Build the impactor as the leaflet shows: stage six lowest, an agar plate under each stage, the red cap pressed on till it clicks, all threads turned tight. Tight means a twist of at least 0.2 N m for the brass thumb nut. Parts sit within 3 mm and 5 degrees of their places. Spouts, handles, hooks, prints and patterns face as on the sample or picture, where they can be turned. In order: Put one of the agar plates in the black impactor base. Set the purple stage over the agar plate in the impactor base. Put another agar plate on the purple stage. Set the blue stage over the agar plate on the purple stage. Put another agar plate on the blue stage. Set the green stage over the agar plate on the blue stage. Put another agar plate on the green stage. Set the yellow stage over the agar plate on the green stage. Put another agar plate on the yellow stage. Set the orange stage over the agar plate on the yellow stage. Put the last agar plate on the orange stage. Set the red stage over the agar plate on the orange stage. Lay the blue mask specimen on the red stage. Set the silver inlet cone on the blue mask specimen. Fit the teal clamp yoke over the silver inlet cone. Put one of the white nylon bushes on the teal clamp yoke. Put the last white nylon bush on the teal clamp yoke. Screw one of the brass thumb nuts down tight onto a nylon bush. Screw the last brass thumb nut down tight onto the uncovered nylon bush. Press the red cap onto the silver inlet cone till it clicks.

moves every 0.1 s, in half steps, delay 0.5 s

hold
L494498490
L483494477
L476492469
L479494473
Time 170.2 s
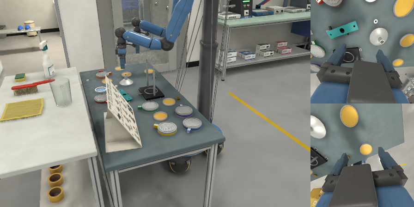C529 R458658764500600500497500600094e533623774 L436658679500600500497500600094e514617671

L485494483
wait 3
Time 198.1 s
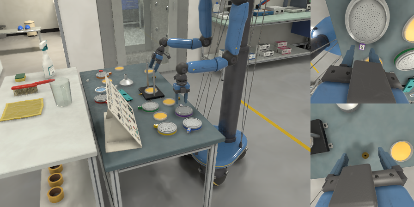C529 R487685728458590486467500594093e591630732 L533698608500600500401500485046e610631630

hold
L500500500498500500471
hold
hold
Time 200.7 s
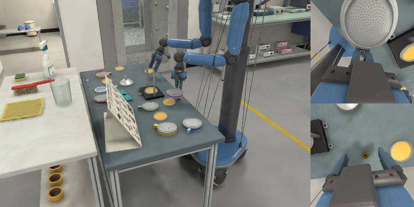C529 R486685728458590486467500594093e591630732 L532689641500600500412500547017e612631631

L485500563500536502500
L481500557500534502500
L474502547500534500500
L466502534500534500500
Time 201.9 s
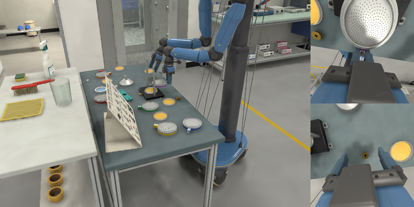C529 R486685728458590486467500594093e591630732 L516691673500600500466500594017e590627641

hold
hold
hold
L500512500
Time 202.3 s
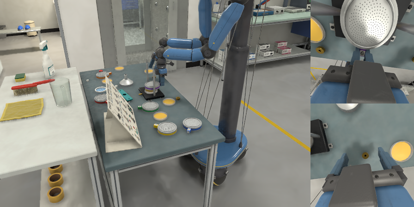C529 R486685728459590486467500594093e591630732 L503692668500600500467500594017e579623643

L500526502
L500526502
L500520500
L500518500
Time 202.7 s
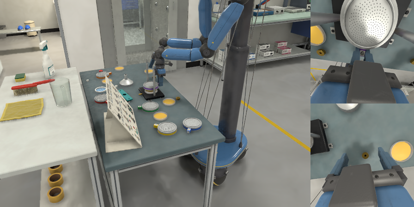C529 R487685728458590486467500594093e591630732 L502692667500600500467500594017e577622643

L502516500
hold
L500500500
hold
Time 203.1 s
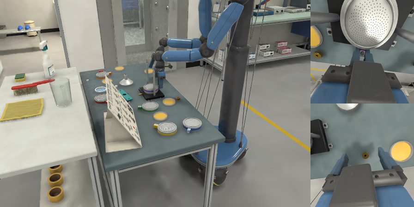C529 R486685728459590486467500594093e591630732 L501698668500600500467500594017e576621643

hold
L500500500500500500517
hold
hold
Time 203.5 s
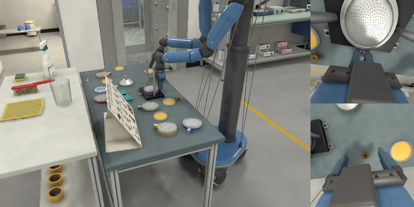C529 R486685728458590486467500594093e591630732 L502700668499600500467500594017e576621643

hold
hold
hold
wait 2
R493502526502500496500 L514480503
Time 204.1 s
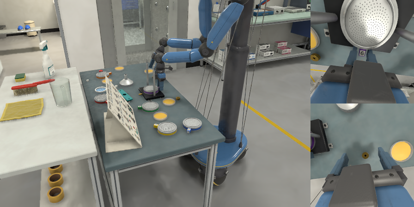C529 R487685728458590486467500594093e591630732 L501700668499600500467500594034e575621643

R489504557503500490500 L526462507
R484502579503500486500 L534456504500508500500
R481500591505500486500 L536456496500518500500
R481500597505500486500 L537464478500526500500
R481502595507500484500 L536474460500532498500
R482510587507500484500 L531484446500534498500
R486520575505500486500 L527490441500534500500
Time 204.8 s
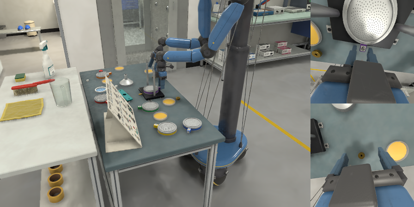C529 R485686734462591487467500594093e587630731 L504696668499600500467500594034e579623643

R490526549505502490500 L525494439498534500500
R495528522504502492500 L523498437498534500500
R500518508502500496500 L521500433500536500500
L521502433500536500500
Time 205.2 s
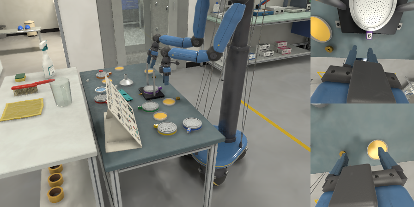C529 R480686757474596490467500594093e569630736 L513687663499600500488500599034e591627638

L521502433498534500500
L521502433498534500500
L521500433500534500500
L521502435500534498500
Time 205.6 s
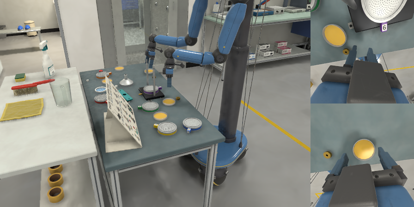C529 R478692766481598493467501594093e563629739 L518686649499600500514500599034e598629633

L521500435498536500500
L521500437498536500500
L521498441498532500500
L519496447498528500500
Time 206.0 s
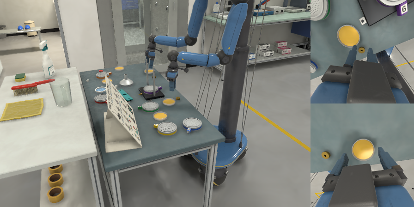C529 R479692767481598493467500594093e563629739 L522687636499600500537500593034e603630631

L516498461500522500500
L511498475500514500500
L505498488498508500500
R500500500 L502498496
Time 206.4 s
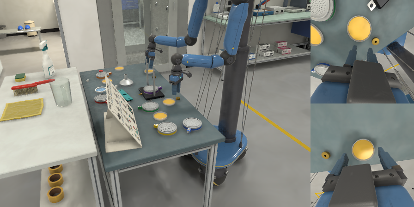C529 R479692767481598493467500594093e563629739 L527687621499600501560500580034e607630630

hold
hold
R500516500
R498534500
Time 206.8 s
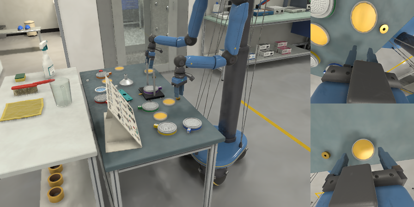C529 R479692767481598493467500594093e563629739 L530686612499600501573500568034e609631630

R498538500
R500534500
R502528500502500500500
R502520500
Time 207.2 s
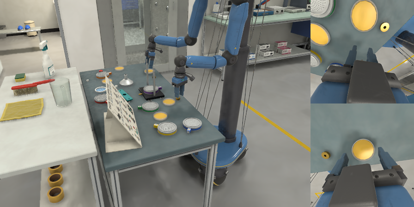C529 R478693767481598493467500594093e563629739 L531686612499600500574501567034e609631630

R500510500
hold
hold
R500500500500500500497
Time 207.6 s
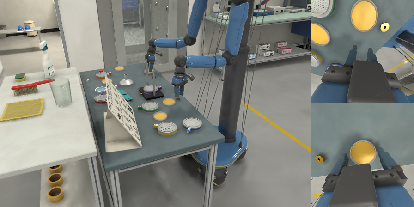C529 R478701767481598493467500594093e562629740 L530686612499600500574501567034e609631630

R500500500500500500496
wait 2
R500498500500500500497
hold
R500500500500500500497
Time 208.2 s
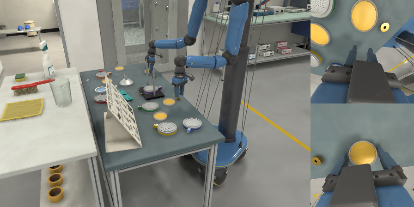C529 R478703767481598494467500594093e561629740 L530686612499600500574501567034e609631630

hold
hold
R502498500500500500496
R502498500500500500508
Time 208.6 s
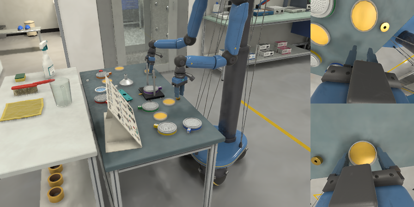C529 R478703767481598494467500594086e561629740 L530686612499600500574501567034e609631630

R500500500
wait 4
R502474500
R504448494
R512438465
R523444435
R532456414
R535470404
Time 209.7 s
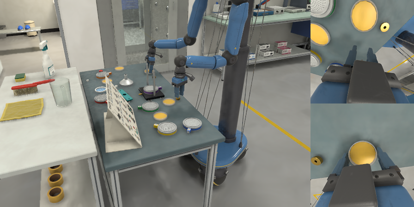C529 R478702767481598494467500594086e562629740 L530686612499600500574501567034e609631630

R535480400
R535486400
R535490400
R535492398
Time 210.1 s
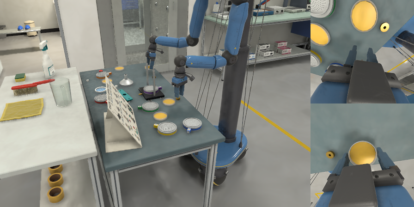C529 R481691759481598494467499594086e568630736 L530686612499600500574501567034e609631630

R535494396
R535496396
R533496396
R531496396
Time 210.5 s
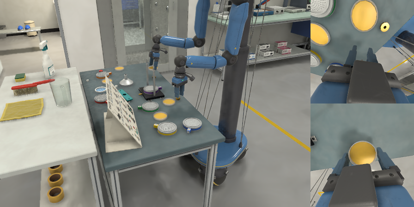C529 R489686738481598495467499594086e579631732 L531686612499600500574501567034e609631630

R531498396
R529498396
R523498393
R515498393
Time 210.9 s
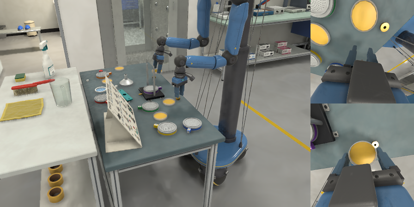C529 R496684716481598495467499594086e586630734 L531686612499600500574501567034e609631630

R503502396
R485504403
R458504428
R438504455
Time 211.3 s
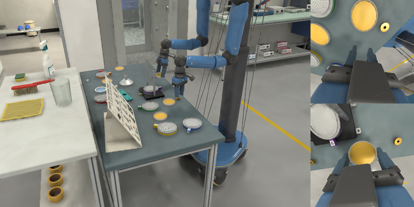C529 R503683693481598495467499594086e584631736 L531686612499600500574501567034e609631630

R430506471
R433504475
R443502481
R459502486
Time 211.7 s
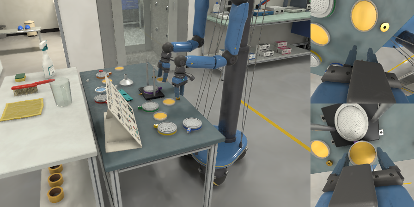C529 R503683671481598494467499594086e573630728 L531686612499600500574501567034e609631630

R480500493
R494500498
hold
hold
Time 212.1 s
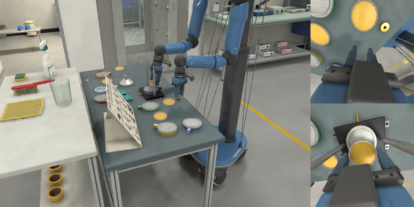C529 R489685663482598494467500594086e561628718 L530686612499600500574501567034e609631630

R502516500498500502500
R502534500
R502534500500498500500
R500522500
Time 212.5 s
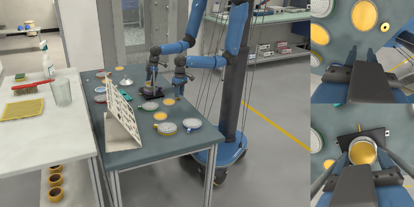C529 R483685661481598494467500594086e557626715 L530686612499600500574501567034e609631630

R500510500
R500502500
hold
hold
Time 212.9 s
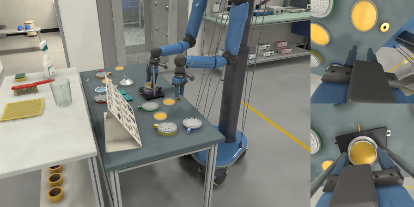C529 R484689661481598493467500594086e557626715 L531686612499600500574501567034e609631630

R500500500500500500510
R500500500500500500508
hold
hold
hold
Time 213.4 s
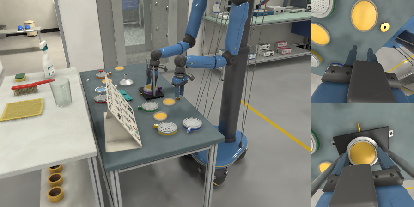C529 R483692661481598493466500594086e557626715 L531686612499600500574501567034e609631630

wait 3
R504478502 L501500478500510500512
R510460503500502500500 L504500456500520500500
R533464510 L505500436500526500500
R557478521 L506498424500532500500
R574486530500500498500 L508496419500534500500
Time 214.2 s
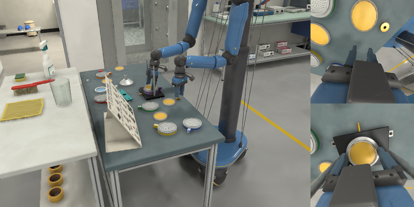C529 R483692661481598493466500594094e557626715 L530686612499600500574501567034e609631630

R580486538 L508494417500534500500
R575486556502500496500 L508492416498534498500
R566488575504500492500 L508492414498534500500
R552488585503500490500 L508492416498534500500
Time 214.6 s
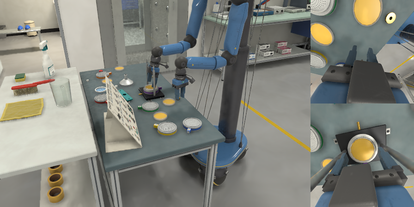C529 R487686662481598493467500594094e560627717 L531686603499600500582500557034e607630628

R543486592503500490500 L506492416498536500500
R535486598503500490500 L506492416500536500500
R531486599503500490500 L508494416500534500500
R529484599503500490500 L508496417498534500500
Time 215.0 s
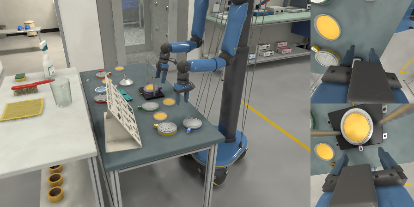C529 R503683671482598494467500594094e573630728 L533685585500600501594500534046e602630624

R529486599506500492500 L506500422498534500500
R529488593506500492500 L506506428498534500500
R528488585504500492500 L505512432498534500500
R523490565504500494500 L505520444500532500500
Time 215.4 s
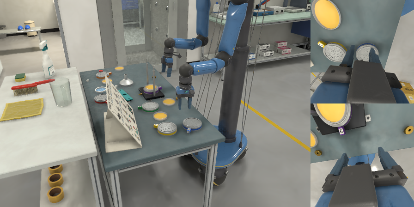C529 R513680691489599495467501594094e586630738 L534684566500600501600500508046e596628616

R516494543504500496500 L504528456500528500500
R509498522 L501532474498522500500
L499528488498514500500
R498500502 L500514496498508500500
